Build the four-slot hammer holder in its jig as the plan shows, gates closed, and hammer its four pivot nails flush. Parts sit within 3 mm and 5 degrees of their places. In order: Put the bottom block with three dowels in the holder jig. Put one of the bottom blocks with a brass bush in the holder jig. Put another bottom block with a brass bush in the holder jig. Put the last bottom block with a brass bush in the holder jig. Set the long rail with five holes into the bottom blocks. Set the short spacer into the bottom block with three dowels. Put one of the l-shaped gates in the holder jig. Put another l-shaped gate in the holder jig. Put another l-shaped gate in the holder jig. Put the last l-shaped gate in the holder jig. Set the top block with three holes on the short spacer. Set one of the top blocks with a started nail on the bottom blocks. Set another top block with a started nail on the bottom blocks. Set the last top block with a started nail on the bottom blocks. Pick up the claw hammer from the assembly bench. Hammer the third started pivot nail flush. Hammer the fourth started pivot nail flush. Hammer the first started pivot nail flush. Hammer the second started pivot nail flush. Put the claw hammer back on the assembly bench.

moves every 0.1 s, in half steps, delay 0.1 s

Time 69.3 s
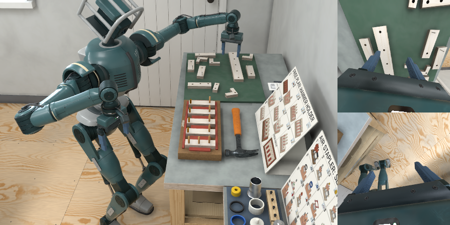C534 R444718522499600500442500419110e374687515 L580728720499600500406499534072e512692744

L547536586502464500500
L536552568502470498500
L524560543502482498500
L513552521502490498500
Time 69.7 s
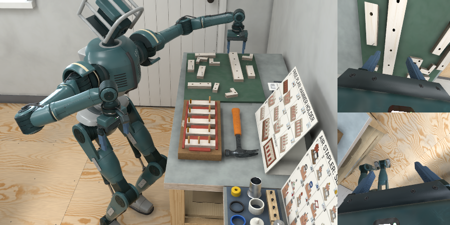C534 R444718522499600500442500419110e374687515 L589735739499600500400499508072e516692741

L506536506
L502518500
hold
hold
